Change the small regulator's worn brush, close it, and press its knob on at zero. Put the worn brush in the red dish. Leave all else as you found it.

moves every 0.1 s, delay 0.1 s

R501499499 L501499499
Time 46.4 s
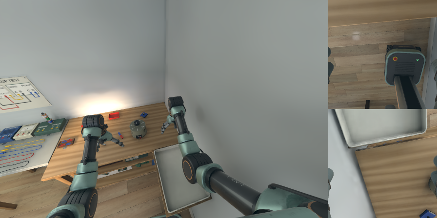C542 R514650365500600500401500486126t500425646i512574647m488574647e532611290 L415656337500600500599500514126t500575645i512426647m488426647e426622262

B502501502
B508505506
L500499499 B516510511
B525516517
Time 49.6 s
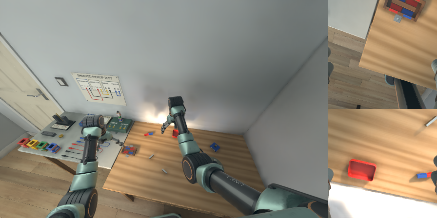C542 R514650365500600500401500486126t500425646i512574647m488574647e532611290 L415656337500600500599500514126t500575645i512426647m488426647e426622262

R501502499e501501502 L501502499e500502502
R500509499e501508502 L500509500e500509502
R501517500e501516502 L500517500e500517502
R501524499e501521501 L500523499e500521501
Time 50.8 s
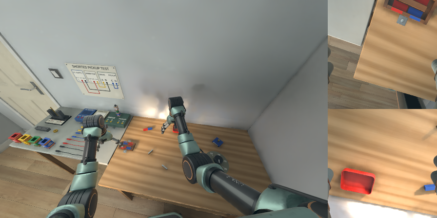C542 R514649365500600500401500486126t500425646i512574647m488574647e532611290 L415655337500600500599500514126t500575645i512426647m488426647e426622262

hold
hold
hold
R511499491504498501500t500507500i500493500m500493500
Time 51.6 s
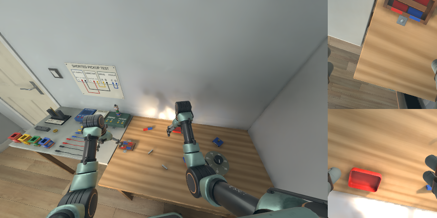C542 R528648356498599513402501479103t500439646i512559647m488559647e537621278 L415656337500600500599500514126t500575645i512426647m488426647e426622262

R545497466508494500500t500506500i500489500m500489500
R548498465508493500500t500506500i500488500m500488500
R548497466506493500500t500507500i500490500m500490500
R547497466503492500500t500507500i500496500m500496500
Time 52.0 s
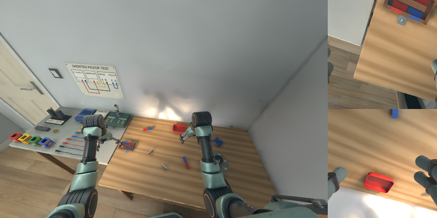C542 R545647343497597522405503470085t500445646i512547647m488547647e558630262 L415656337500600500599500514126t500575645i512426647m488426647e426622262

R544496467499493500500t500508500i500497500m500497500
R541497470496493501500t500502500i500498500m500498500
R538497473495494501500t500512500i500486499m500486499
R534497476495495500500t500503500i500499500m500499500
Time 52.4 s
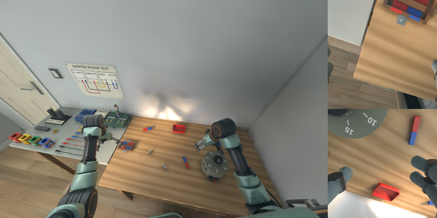C542 R562646331494598519408502461073t500452646i512542647m488542647e593623254 L414656338500600500599500514126t500575645i512426647m488426647e425622263

R530497478495495500500t500504500i500498500m500498500
R526497480496495500500t500498499i500506500m500506500
R526497480496496500500
R524497482492496497500
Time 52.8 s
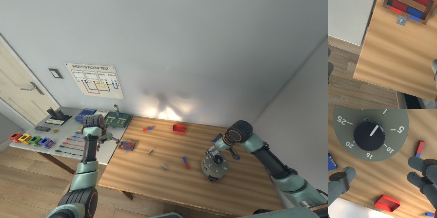C542 R573645323493599512411500455070t500455645i512543647m488543647e621600250 L414656338500600500599500514126t500575645i512426647m488426647e425622263

R521497484488497493500
R513497490490498494500
hold
R501499498
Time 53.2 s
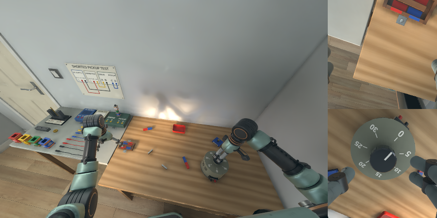C542 R579645318500600500412500452072t500455645i512544646m488544646e622598252 L414656337500600500599500514126t500575645i512426647m488426647e426622263

hold
Rt500503500i500497500m500497500
R500506499t500506500i500495500m500495500
R499514501i500495500m500495500
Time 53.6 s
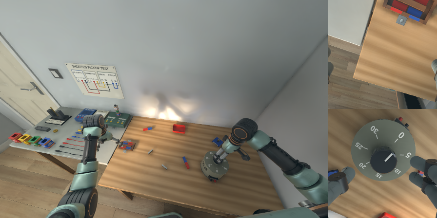C542 R579646318500600500412500452068t500457645i512542646m488542646e621600251 L414656338500600500599500514126t500575645i512426647m488426647e425622263

R498519502t500505500i500495500m500495500
R497520502500500499500t500505500i500495500m500495500
R498521501t500505500i500495500m500495500
R499519500t500505500i500495500m500495500
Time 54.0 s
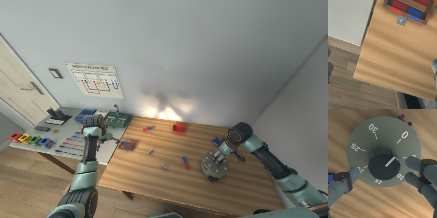C542 R579654319500600500412500452056t500463645i512536646m488536646e613609249 L414656338500600500599500514126t500575645i512426647m488426647e426622263

R500514499t500505500i500495500m500495500
R500509499t500504500i500495500m500495500
R500505499t500504500i500495500m500495500
Rt500504500i500495500m500495500
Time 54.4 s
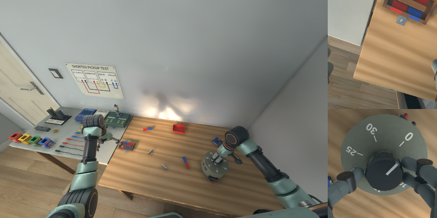C542 R579659320500600500412500452046t500468645i512531647m488531647e610612247 L414656338500600500599500514126t500575645i512426647m488426647e426622263

Rt500504500i500499500m500501500
Rt500500501m500499500
Rt500512497i500490498m500490498
R500499499t500528489i500477493m500476493
R500496499t500540479i500466487m500466487
R500492499t500538480
R499483499t500539480i500467487m500466487
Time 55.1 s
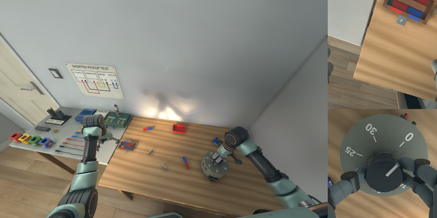C542 R579659319500600500412500453039t500473645i512528646m488529646e610612247 L414656337500600500599500514126t500575645i512426647m488426647e425622263

R499472499
R499479499t500538481
R500490499
hold
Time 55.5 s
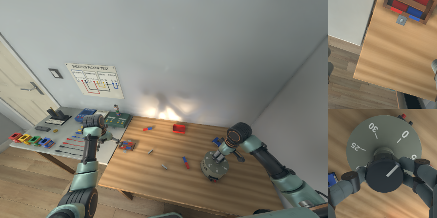C542 R579652320501600500412501452038t500473644i512528646m488529646e614608250 L414656338500600500599500514126t500575645i512426647m488426647e426622263

hold
hold
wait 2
R499498498
hold
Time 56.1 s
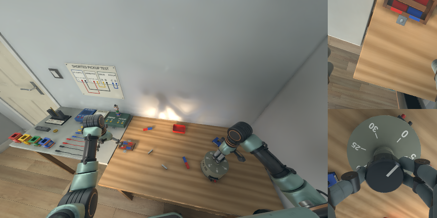C542 R579651319500600500412500452038t500473644i512528646m488529646e614608250 L414656338500600500599500514126t500575645i512426647m488426647e426622263

hold
hold
R493499508
R486500519501500501500
R479503528503500501500
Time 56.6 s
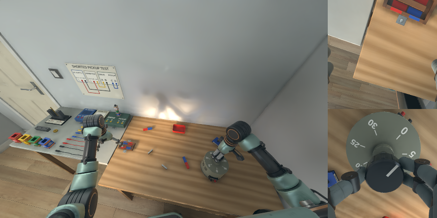C542 R576652323500600500412500452038t500473644i512528646m488529646e607614253 L414656338500600500599500514126t500575645i512426647m488426647e425622263

R476507534505500501500
R473513537
R472517539500500499500
R471522541497500499500
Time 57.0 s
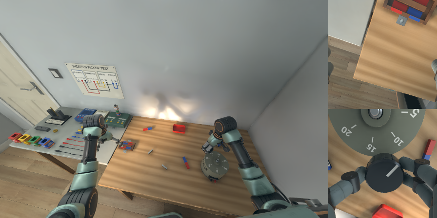C542 R566657339499600504412501453038t500473644i512528646m488529646e583625263 L414656338500600500599500514126t500575645i512426647m488426647e426622263

R470525542496499499500
R472529539
R474533536
R477540533
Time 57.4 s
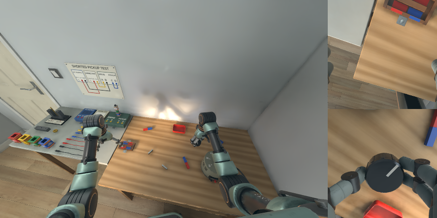C542 R554669355500600499413499452038t500473644i512528646m488529646e564624277 L415656337500600500599500514126t500575645i512426647m488426647e426622262

R481543528
R489543517
R497540506
R502529500
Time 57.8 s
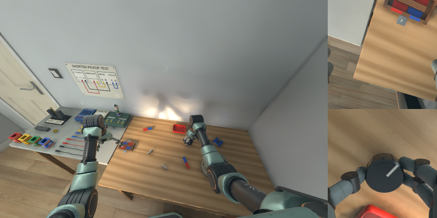C542 R548687363500600499413499451038t500473644i512528646m488529646e557620284 L415656337500600500599500514126t500575645i512426647m488426647e426622262

R502516498
hold
R501501498
hold
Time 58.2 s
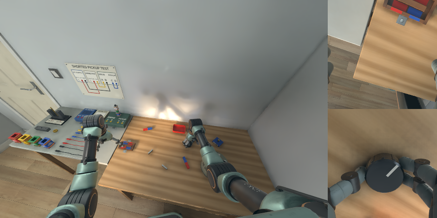C542 R549691363500600500412500452038t500473644i512528646m488529646e557620285 L415656337500600500599500514126t500575645i512426647m488426647e426622262

hold
R501499499t500520493i500482495m500481495
Rt500499500i500499500m500499500
Rt500499500i500501500m500501500
Rt500498500i500503500m500503500
R500498499t500498500i500504500m500504500
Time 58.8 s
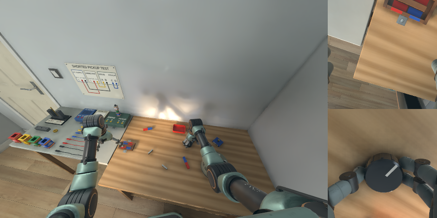C542 R549691363500600500412500452043t500470645i512530646m488531646e557620284 L415656337500600500599500514126t500575645i512426647m488426647e426622262

R500495499t500492500i500508500m500508500
R500485499t500489500i500509500m500509500
R500473499t500491501i500507500m500506500
R502463497
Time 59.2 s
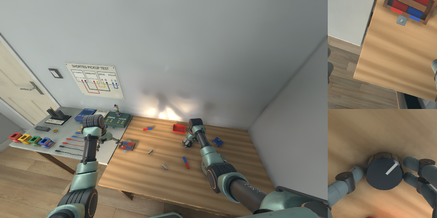C542 R549687363500600500412500452059t500462645i512538646m488539647e557621283 L415656337500600500599500514126t500575645i512426647m488426647e426622262

R505460493
R510462484
R515465476
R521470468
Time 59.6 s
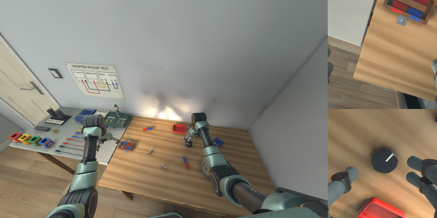C542 R551672359500600501412500452064t500459646i512540646m488540646e562623279 L415656337500600500599500514126t500575645i512426647m488426647e426622262

R525473463
R527476460501499500500
R528477458
R530479456501500501500
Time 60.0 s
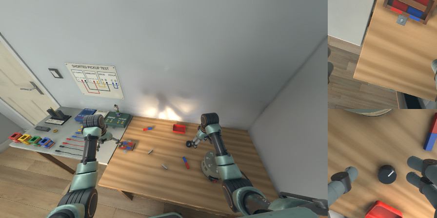C542 R562661344500600502413501451064t500459646i512540646m488540646e577626266 L415656337500600500599500514126t500575645i512426647m488426647e426622262

R529481458
R527483460499499500500
R524485464497499499500
R520488470
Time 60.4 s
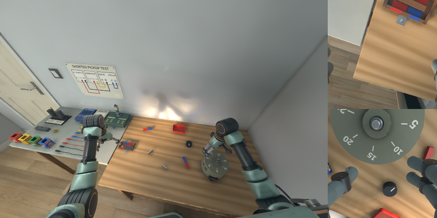C542 R573654327500600502413501450064t500459646i512540646m488540646e602617254 L414656337500600500599500514126t500575645i512426647m488426647e425622263

R515491477
R508495486
hold
hold
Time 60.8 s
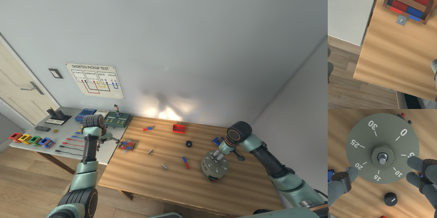C542 R578651320500600500413500451064t500459646i512540646m488540646e614608250 L414656338500600500599500514126t500575645i512426647m488426647e425622263

hold
hold
R500506499t500504500i500496500m500496500
R501514499t500505500i500495500m500495500
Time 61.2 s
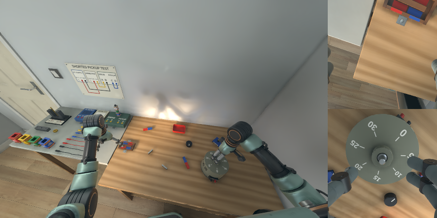C542 R578651320500600500413500451064t500459646i512540646m488540646e614608250 L414656338500600500599500514126t500575645i512426647m488426647e426622263

R501519499t500505500m500495500
R501520500t500505500i500495500m500495500
R500519500500500500500t500505500i500495500m500495500
R500516499t500505500i500495500m500495500
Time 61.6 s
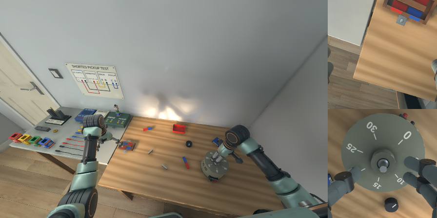C542 R579659320500600500413500451052t500465646i512534646m488534647e609613247 L414656338500600500599500514126t500575645i512426647m488426647e426622263

R500512498t500505500i500495500m500495500
R500508498t500505500i500495500m500495500
Rt500505500i500495500m500495500
Rt500505500i500495500m500495500
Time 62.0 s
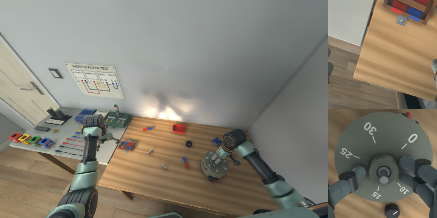C542 R579664320500600500413500451041t500471646i512529646m488529647e607615246 L414656338500600500599500514126t500575645i512426647m488426647e426622263

Rt500505500i500495500m500495500
Rt500505500i500495500m500495500
Rt500501500i500499500m500499500
Rt500512496i500492498m500491498
Rt500524490i500483494m500482494
R500498499t500532484i500475490m500475490
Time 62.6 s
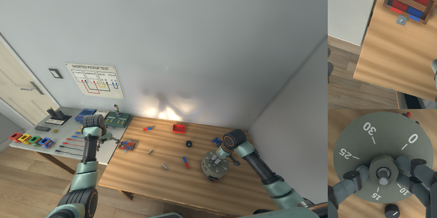C542 R579664320500600500413500451030t500477645i512524646m488524647e607615246 L414656338500600500599500514126t500575645i512426647m488426647e426622263

R499489499t500530485i500476491
R499477499t500530486i500475491m500475491
R499466499
R500459499
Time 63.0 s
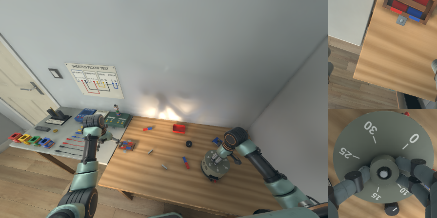C542 R578657320500600500413500451029t500478645i512524646m488523646e611611248 L414656337500600500599500514126t500575645i512426647m488426647e425622263

R500456499
R500456499
R502459501
R506462504
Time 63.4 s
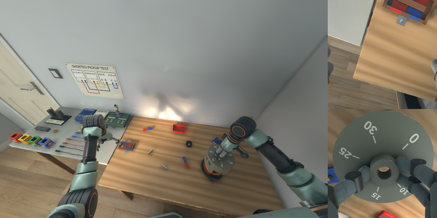C542 R579640320500600500413500450029t500478645i512524646m488523646e621599255 L414656337500600500599500514126t500575645i512426647m488426647e425622263

R514467511
R522471517
R530479522
R535488523
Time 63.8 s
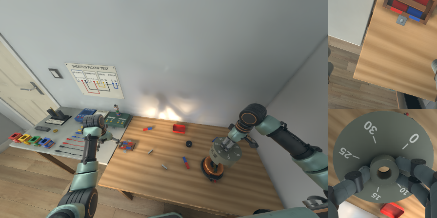C542 R587629327500600500413500451029t500478645i512524646m488523647e627586260 L414656337500600500599500514126t500575645i512426647m488426647e425622263

R539499522
R543508521
R546517518
R546522515
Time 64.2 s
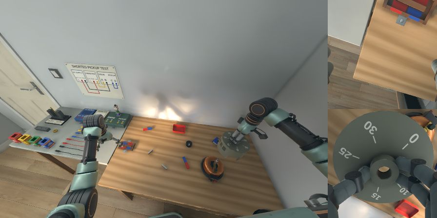C542 R607634337499600500413499451029t500478645i512524646m488523647e628583261 L414656337500600500599500514126t500575645i512426647m488426647e425622262

R547527511
R547530507
R546533503
R543535501
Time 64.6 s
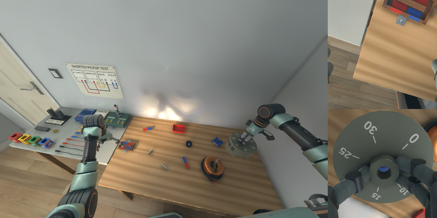C542 R625646341499600500413499451029t500478645i512524646m488523647e626586261 L414656337500600500599500514126t500575645i512426647m488426647e425622262

R535535499
R527535498
R514533498
R503530498
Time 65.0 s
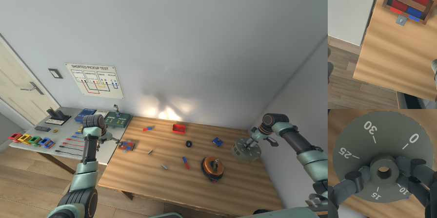C542 R636661341499600500413499451029t500478645i512524646m488523647e622594263 L414656337500600500599500514126t500575645i512426647m488426647e425622262

R498522498
R498512499
R499503499
R499500498500500500500
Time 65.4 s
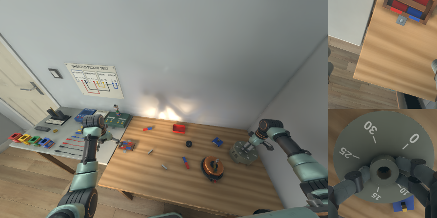C542 R637668341500600500413500450029t500478645i512524646m488523646e619598264 L414656337500600500599500514126t500575645i512426647m488426647e425622262

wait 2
Rt500523491i500480493m500481493
Rt500508497i500493498m500493498
Rt500499500i500501500m500501500
Rt500498500i500502500m500502500
R499499498t500498500i500504500m500503500
R499496499t500497500i500504500m500504500
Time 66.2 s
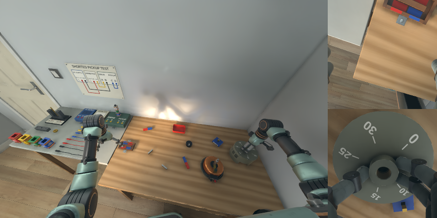C542 R637668341499600500413499450034t500474645i512526646m488525647e619598264 L414656337500600500599500514126t500575645i512426647m488426647e425622263

R499487499t500493500i500506500m500508500
R499477498i500504500m500506500
R497473497
R492475496m500501500
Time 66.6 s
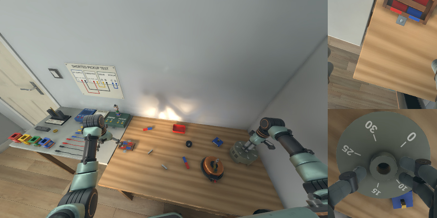C542 R636661340500600500413500450047t500468645i512531646m488532647e622594262 L414656337500600500599500514126t500575645i512426647m488426647e425622263

R483481493
R473485489499500501500
R464490484
R457492481499500502500
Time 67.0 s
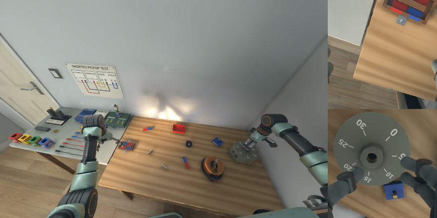C542 R628655338499600499413499450047t500467645i512531646m488532647e627588258 L414656337500600500599500514126t500575645i512426647m488426647e425622263

R453494478
R450496476499500502500
R449497474499500502500
R450498474
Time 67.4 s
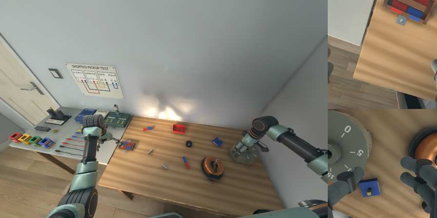C542 R609654329497600498413497450047t500467645i512531646m488532647e630583253 L414656338500600500599500514126t500575645i512426647m488426647e425622263

R451499473499500502500
R453500473
R456500473499500502500
R460499475499500502500
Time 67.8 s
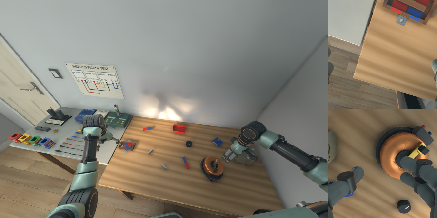C542 R587654317495600497413495451047t500467645i512531646m488532647e628589249 L414656338500600500599500514126t500575645i512426647m488426647e425622263

R468499479
R475500483
R486500490500500501500
hold
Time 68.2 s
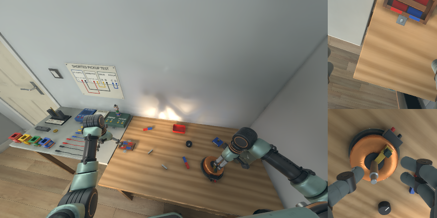C542 R576654311494600497413493451047t500467645i512531646m488532647e623598245 L414656338500600500599500514126t500575645i512426647m488426647e426622263

hold
hold
R500499499
R500500499t500504500i500496500m500496500
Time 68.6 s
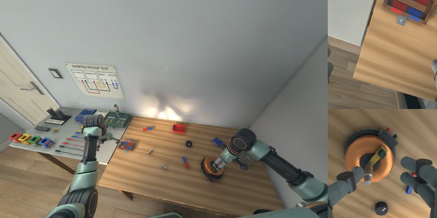C542 R576654311494600497413493451047t500467645i512531646m488532647e623598245 L414656338500600500599500514126t500575645i512426647m488426647e425622263

R499507498i500495500m500495500
R499514498t500504500m500495500
R499518498t500504500i500495500m500495500
R500519499t500504500i500496500m500495500
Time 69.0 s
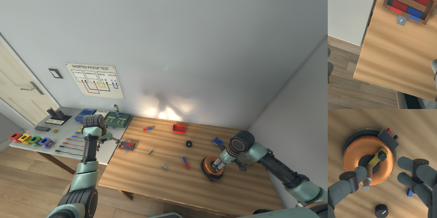C542 R576659310493600497413493450038t500472645i512526646m488527647e619603243 L414656338500600500599500514126t500575645i512426647m488426647e425622263

R500520499500501499500t500504500i500496500m500495500
R500519499t500504500i500496500m500495500
R499517499t500504500i500496500m500495500
R499514499t500504500i500496500m500495500
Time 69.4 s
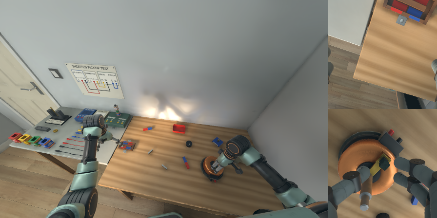C542 R576667310494600496413493451028t500476645i512522646m488521647e612610240 L414656338500600500599500514126t500575645i512426647m488426647e426622263

R500510499500500500500t500504500i500496500m500495500
R500506499t500504500i500496500m500495500
Rt500504500i500496500m500495500
Rt500504500i500496500m500495500
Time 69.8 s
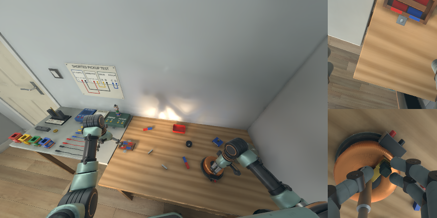C542 R576671310494600496413493451018t500481645i512517646m488515647e610613239 L414656338500600500599500514126t500575645i512426647m488426647e425622263

Rt500504500i500496500m500495500
Rt500504500i500496500m500495500
Rt500504500i500496500m500495500
Rt500504500i500496500m500495500
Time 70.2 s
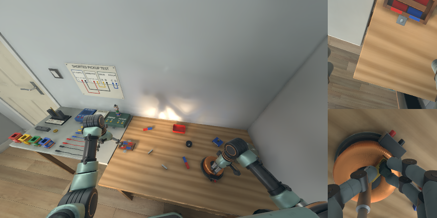C542 R576671310494600496413493451008t500486645i512513646m488510647e610613239 L414656338500600500599500514126t500575645i512426647m488426647e426622263

Rt500504500i500496500m500495500
R500497499t500499500i500495500m500499499
R500487499t500502499i500498499m500497498
R500474499t500506497i500497498m500495497
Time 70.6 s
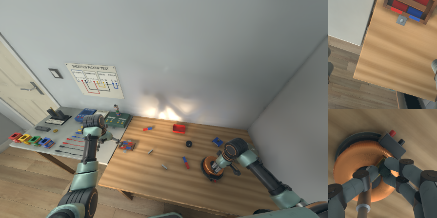C542 R576669310494600496413493451006t500486646i512510647m488507646e611612239 L414656338500600500599500514126t500575645i512426647m488426647e426622263

R500463499t500508497i500497498
R500457500t500506498m500497499
R497463505501501501500i500495498
R493472512503502501500i500494498
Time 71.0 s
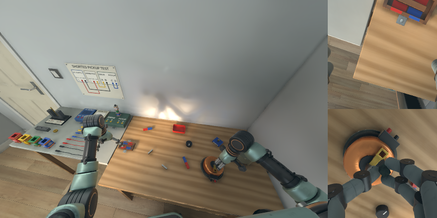C542 R576653312494600498413493452002t500489645i512511646m488505645e621600246 L414656338500600500599500514126t500575645i512426647m488426647e425622263

R488484520504503502500t500505498
R485493526505503502500
R483500531507504502500i500493498m500498500
R481505535508505502500i500493497
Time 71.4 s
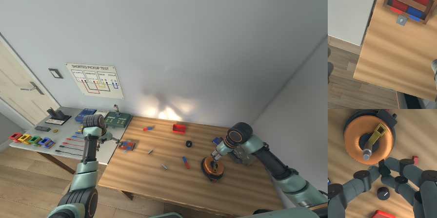C542 R570650322491599505411494455002t500489645i512511647m488505646e611611251 L414656338500600500599500514126t500575645i512426647m488426647e425622263

R479509539509505503500t500506498
R477512541509505503500i500492497m500498499
R476514543510506503500t500507497m500497499
R476516543510506502500
